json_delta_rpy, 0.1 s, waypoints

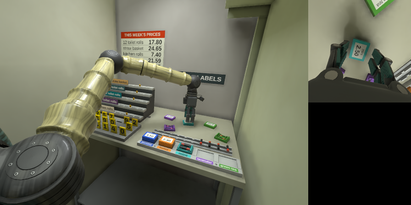R 539 -825 888, -1 0 -100, -94 35 0, 66. Camera -212 -368 1249, 92 -26 -30, -26 -96 4

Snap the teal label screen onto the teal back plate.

{"arm": {"position": {"x": 1.9, "y": 0.3, "z": -14.2}, "rotation": {"roll": 0.0, "pitch": 0.0, "yaw": -0.1}}}
